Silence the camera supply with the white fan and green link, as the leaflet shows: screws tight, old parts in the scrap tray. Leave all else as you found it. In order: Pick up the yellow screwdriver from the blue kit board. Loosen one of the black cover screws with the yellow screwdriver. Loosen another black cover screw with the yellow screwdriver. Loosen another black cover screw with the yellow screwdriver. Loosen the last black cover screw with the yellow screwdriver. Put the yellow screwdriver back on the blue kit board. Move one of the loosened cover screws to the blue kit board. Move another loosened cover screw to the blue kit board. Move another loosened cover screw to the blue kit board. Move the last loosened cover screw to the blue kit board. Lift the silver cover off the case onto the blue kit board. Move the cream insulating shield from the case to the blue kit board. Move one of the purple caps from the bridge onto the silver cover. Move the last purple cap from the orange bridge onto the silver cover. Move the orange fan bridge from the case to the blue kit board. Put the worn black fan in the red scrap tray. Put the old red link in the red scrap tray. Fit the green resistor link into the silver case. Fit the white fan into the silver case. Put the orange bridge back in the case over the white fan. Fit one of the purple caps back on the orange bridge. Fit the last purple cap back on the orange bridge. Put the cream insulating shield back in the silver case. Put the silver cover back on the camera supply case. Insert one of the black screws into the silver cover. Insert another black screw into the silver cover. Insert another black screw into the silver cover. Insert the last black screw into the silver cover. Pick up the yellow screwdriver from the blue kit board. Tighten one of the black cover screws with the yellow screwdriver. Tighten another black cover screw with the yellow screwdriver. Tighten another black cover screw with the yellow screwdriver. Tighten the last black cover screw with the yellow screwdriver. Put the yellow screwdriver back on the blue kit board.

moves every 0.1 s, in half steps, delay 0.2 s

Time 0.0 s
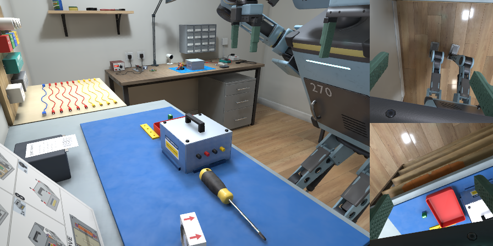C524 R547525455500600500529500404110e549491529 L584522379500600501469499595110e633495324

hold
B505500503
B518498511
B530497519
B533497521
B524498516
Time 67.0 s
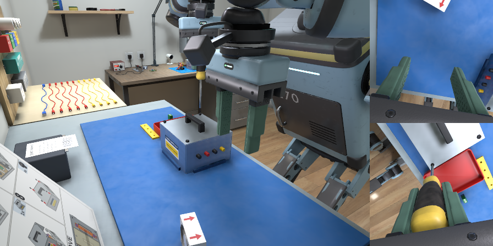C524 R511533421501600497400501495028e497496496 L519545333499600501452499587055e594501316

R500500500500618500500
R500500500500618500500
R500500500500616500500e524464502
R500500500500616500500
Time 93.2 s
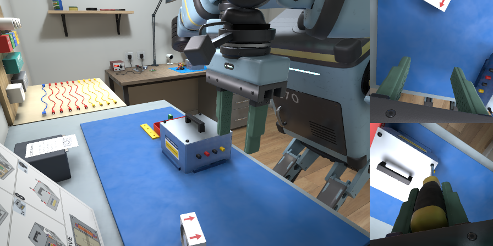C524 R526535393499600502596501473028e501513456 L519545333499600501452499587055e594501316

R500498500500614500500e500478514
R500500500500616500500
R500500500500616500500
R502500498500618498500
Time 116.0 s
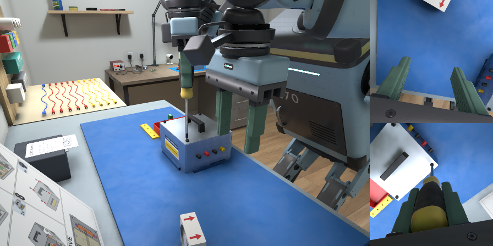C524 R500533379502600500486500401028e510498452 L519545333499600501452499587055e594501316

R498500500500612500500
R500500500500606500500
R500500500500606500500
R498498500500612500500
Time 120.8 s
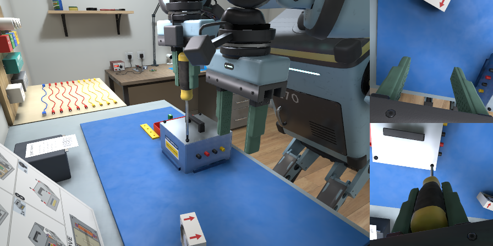C524 R500534379502600502578500437028e509502450 L519545333499600501452499587055e594501316

R500498500500610500500
R500500498500614498500
R500500498500616498500
R500500500502618500500
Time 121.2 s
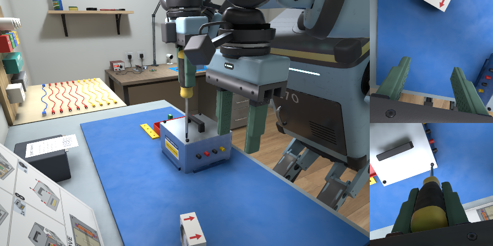C524 R500533379502600501526500403028e509500451 L519545333499600501452499587055e594501316

R500500500502618500500
R500498498500616500500
R500498500500616500500
R498500500500618500500
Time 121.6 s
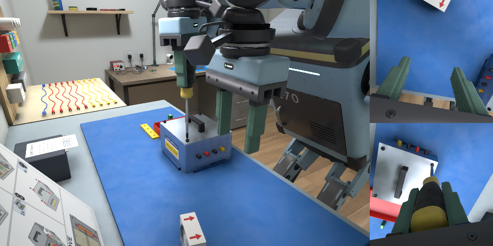C524 R500533378502600499441500419028e510499452 L519545333499600501452499587055e594501316

R498500500500618500500
R500500500500616500500
R500500500502618500500e512478502
R500500500502618500500
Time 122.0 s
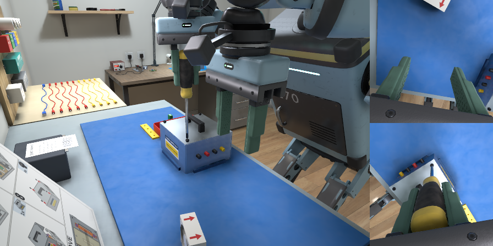C524 R500533378501600497401501484028e510496454 L519545333499600501452499587055e594501316

R500498500500616500500
R500500500500616500500
R500500502502618500500
R500500502502618500500
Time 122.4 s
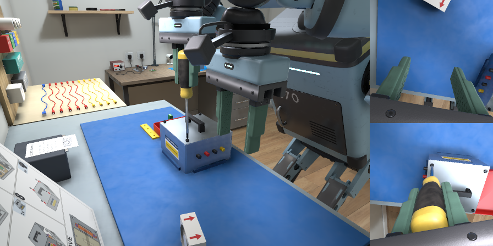C524 R500533378498600497434501575028e512492455 L519545333499600501452499587055e594501316

R500498500500618500500e521480493
R500500500500616500500
R500498502502616500500
R500498500502602500500
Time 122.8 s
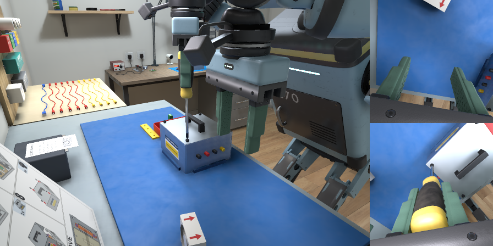C524 R500533378497600499517501598028e516488453 L519545333499600501452499587055e594501316

R500500500500558500500
R500500500
R500500500500502500500
R500500500
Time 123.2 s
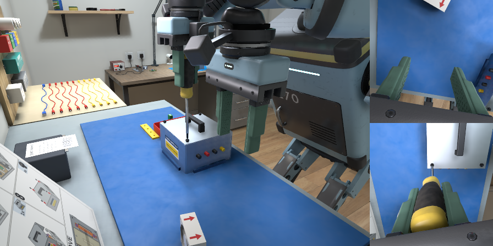C524 R500533378498600501576501565028e519486452 L519545333499600501452499587055e594502316

R500504500
R500512500
R500516500500486500500
R500512500500442500500
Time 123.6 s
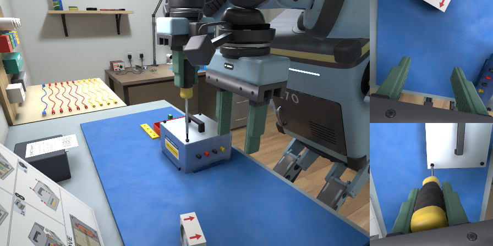C524 R500533379498600501577501564028e519486452 L519545333499600501452499587055e594502316

R500510500500402500500
R498510498500386500500
R498510498500384498500
R498510500500384498500e483516507
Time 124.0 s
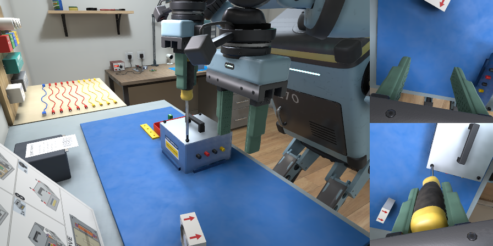C524 R500534379497600500546501589028e516488453 L519545333499600501452499587055e594502316

R500510500498382500500e482512511
R500510498500382500500
R498510498500382500500
R498510498500384498500
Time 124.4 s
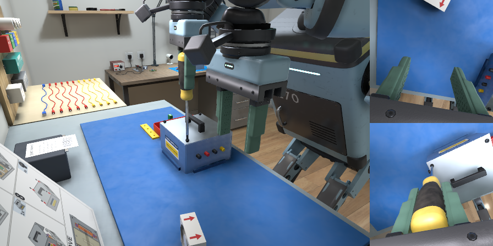C524 R500534379497600498461501592028e513491455 L519545333499600501452499587055e594501316

R498510500500384498500
R500510500500382500500
R500510500500382500500
R500510500500384500500
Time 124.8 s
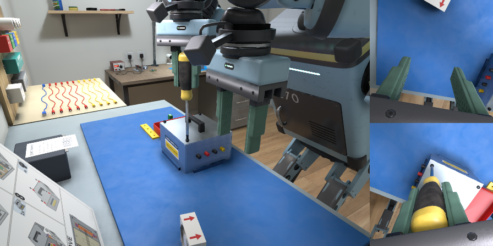C524 R500534378500600497404500529028e510495454 L519545333499600501452499587055e594501316

R500510500500384500500e494514497
R498510500500382500500e497514495
R498510500500382500500e497516493
R498510500500384500500
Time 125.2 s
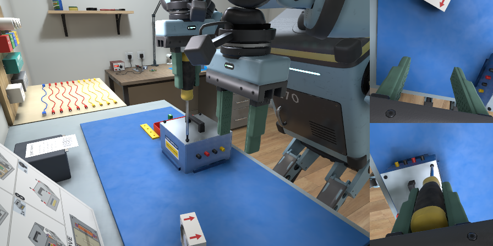C524 R500534378501600497417500445028e509498454 L519545333499600501452499587055e594501316

R498510500500398500500
R498510500500440500500
hold
hold
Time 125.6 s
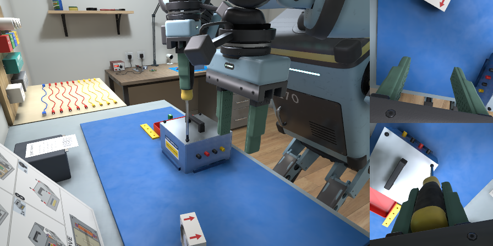C524 R500534379502600499485500401028e509501452 L519545333499600501452499587055e594502316

R498494500
R498478500502504500500
R495468505500524500500
R492472511500544500500
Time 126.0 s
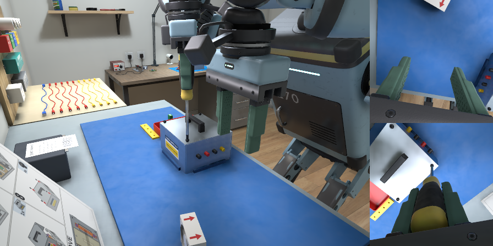C524 R500534379503600500494500400028e509501452 L519545333499600501452499587055e594502316

R480480521500554500500 L499500506500496502500
R471488530500556500500 L494500509499492504500
R463496538500554500500 L491498517503484507500
R460500544500554500500 L487498528504474511500
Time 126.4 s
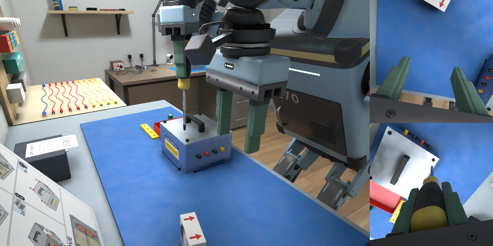C524 R498528381502600499466500406028e509498453 L519545334499600501450498587055e594501316

R455504549500556500500 L482498537506464515500
R453508551502556500500e480494549 L478498545509458520500
R451510553502554500500 L474496557512448522500
R451512551500554500500 L471494564518440525500
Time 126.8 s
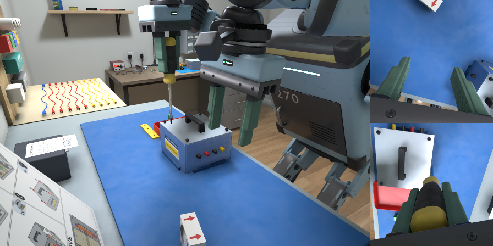C524 R489528391502600498430500429028e504497463 L516545339490600503435492576055e595501316

R453516549500556500500 L466494569524436528500
R458518546500556500500 L466494569528436527500e503484507
R463520540500554500500 L466494571532436526500
R468522533500554500500 L466492571536436526500
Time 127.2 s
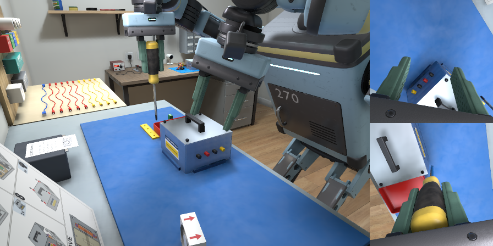C524 R479531402501600497407500464028e500498474 L509543353469595507413469539055e596500316

R478526523502554500500 L468492570538440525500
R487526514502552500500 L468492568541444523500
R493518507500532502500 L468492568545446522500
L468492568549448522500e471522505
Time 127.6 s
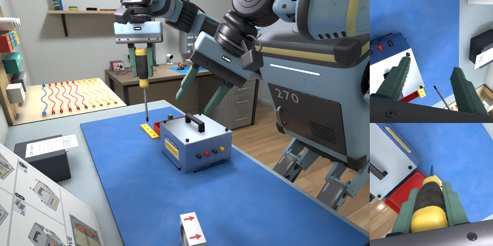C524 R472536409501600497400501505028e497499481 L502542369447584511415449487055e594496319

R500500500500502500500 L468492570551452523500e458552499
L468490568553454521500e451564500
L469488566555456521500e452556508
L469488564558460520500e452546518
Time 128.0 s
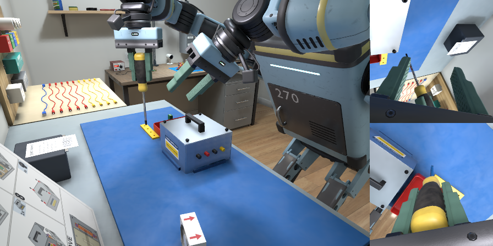C524 R471538410499600497402500520028e497500482 L495540384429569515439450439055e588501321

L474490560554468517500
L477490551548474516500
L481492541540480513500
L486494532533484512500
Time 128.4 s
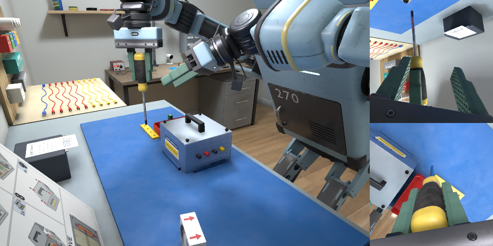C524 R471538410499600497402500520028e497500482 L488538398416552517467476409055e577512324

L490496523523488508500
L493498515513494504500e488512508
Le497498504
L500500502502500500500
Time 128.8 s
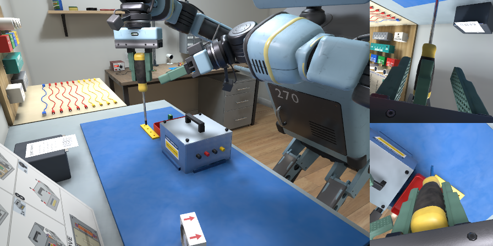C524 R471538410499600497402500520028e497500482 L485536406410540518480498402055e570520328

hold
hold
L492504501
L481508503
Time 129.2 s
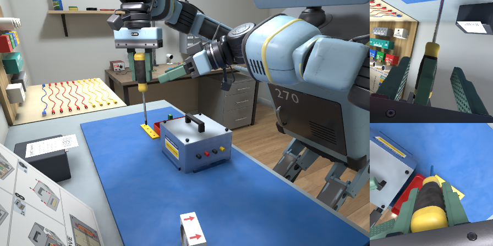C524 R471538410499600497402500520028e497500482 L485536407410539518481501402055e570520328

L466516507
L454522508
L448524509
L450522510
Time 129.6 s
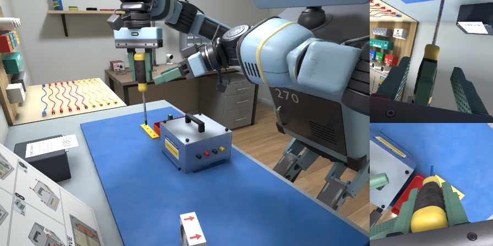C524 R471538410499600497402500520028e497500482 L481538407410539518481501402055e568522330

L462516508e485504520
L479510505e492500511
L492504501
hold
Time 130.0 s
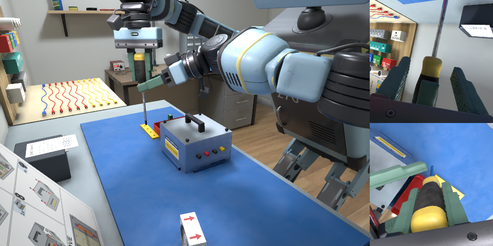C524 R471538410499600497402500520028e497500482 L470543410410539518481501402055e563525336

hold
L500500500500500500460
L500500500500500500460
L500500500500500500460
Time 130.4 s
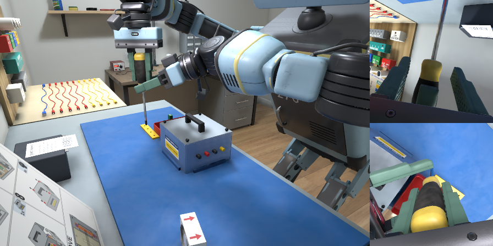C524 R471538410499600497402500520028e497500482 L469543410410539518481501402055e563525336

L500500500500500500463
hold
hold
hold
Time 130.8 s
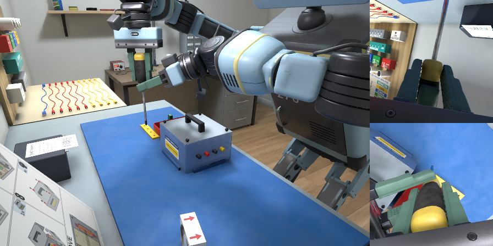C524 R471538410499600497402500520028e497500482 L469543410410539518481501402026e563525336

hold
R502500500500500500540
R502500500500500500540
R500500500500500500534
hold
R500500500
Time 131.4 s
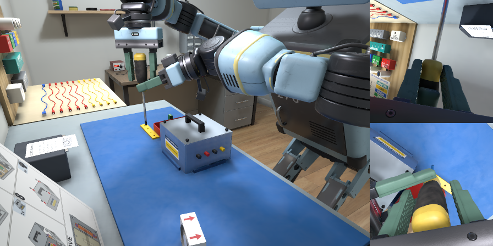C524 R471538410499600497402500520057e497500482 L469544410410539518481501402026e563525336

hold
R500494500
R500484500
R500466500
R500446500
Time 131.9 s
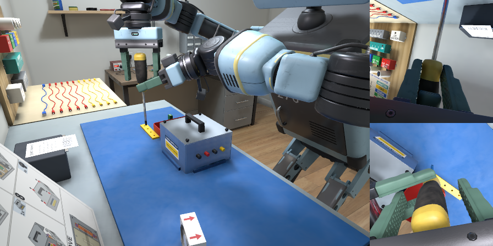C524 R471538410499600497402500520069e497500482 L469544410410539518481501402026e563525336

R500432500
R500428500
R500438500 L500494498
R500460500 L503482496498500498500
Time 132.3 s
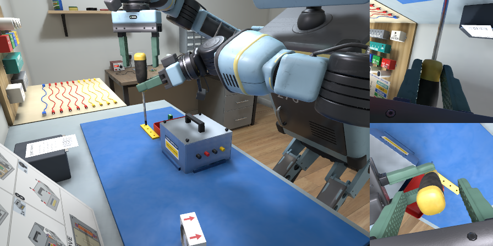C524 R471527410499600497402500520069e499496480 L469543410410539518481501402026e563525336

R500480500 L510474488491500494500
R502492500 L518474477484502487500
L531482463477504480500
R500500500 L541492450468504472500
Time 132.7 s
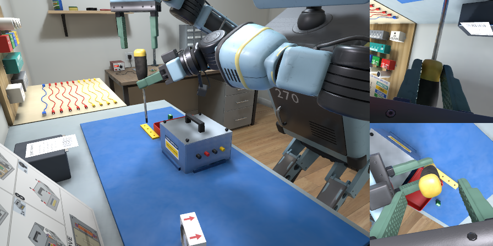C524 R471517410499600497402500520069e502492476 L470540408410541517481498402026e564522336

L546504443463508467500e530438489
L549512439463510465500
L551520438464512463500
L553524438466514460500
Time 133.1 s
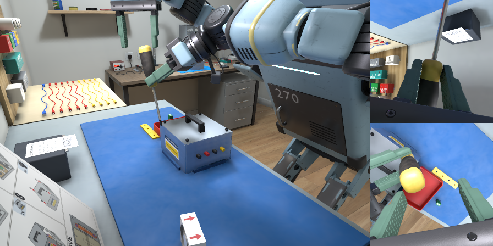C524 R471517410499600497402500520069e502492476 L478538398421561509475480405026e570509333

L553528438468514460500
L553532438468516460500
L555536438470518459500
L555536436473520457500
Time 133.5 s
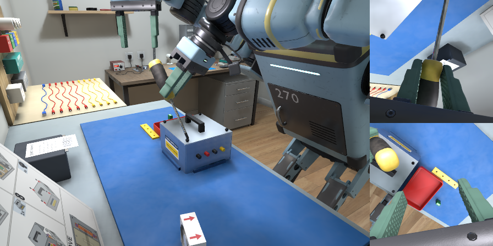C524 R471517410499600497402500520069e502492476 L490543384442581497458467416026e575503330

L553540436475520455500e507498495
Re504494501 L553546438477520456500e503502496
L555550440481520456500e501512492
L555556440483522455500e500520490
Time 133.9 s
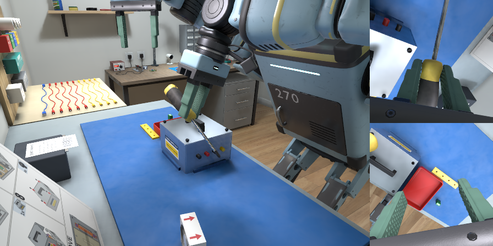C524 R471517410499600497402500520069e502492476 L502552370470594485435468431026e577503328

L550560444485520457500e495524493
L545564451488518462500e495526493
L537568462493514468500
L527574472496510477500
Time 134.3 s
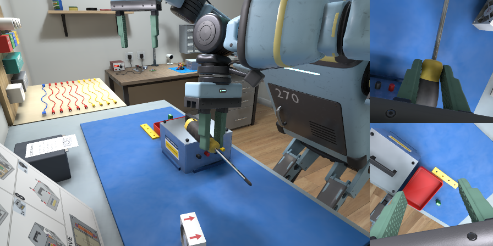C524 R471517410499600497402500520069e503491476 L514564357499597475417485446026e577507326

L515572482496506485500
L505564493
L500548500
L502532502
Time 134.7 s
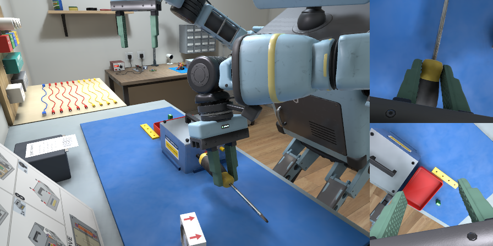C524 R471517410499600497402500520069e503491476 L520580350515594470411500454026e575515325

L502518502
L500508500
hold
hold
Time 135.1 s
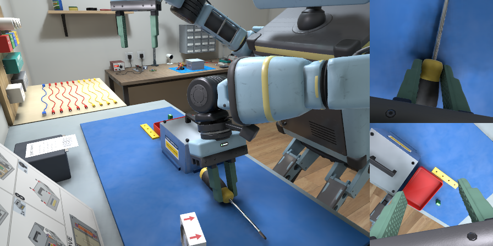C524 R471517410499600497402500520069e503491476 L520588351515594470411500454026e574519324

hold
R500488500 L500498500500500500524
R500474500500502498460
R502470498500512498460 L500486500
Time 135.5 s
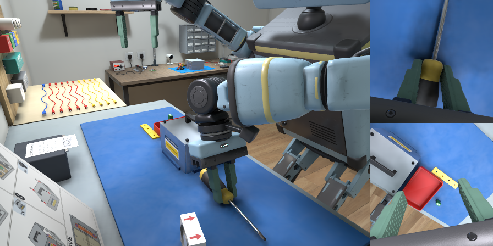C524 R471517410499600497402500520069e503491476 L520588350515594470411500454027e574519324

R507474497500522500460 L500472500
R508490499502536500472 L500450500
R511508498502548500500 L500436498502504498500
R513524496500560498500 L499434492507518497500e517462497
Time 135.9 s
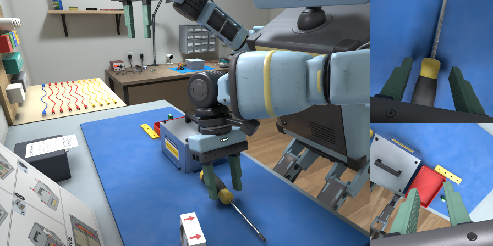C524 R472511410500600497405501532025e505489473 L520584350515594470411500454050e575517324

R515534496500568498500 L500440486511532494500e522468491
R515540496500570498500 L499446484515542492500
R517544495500572498500 L499454480517548493500
R517546495502572500500 L500458478515550492500
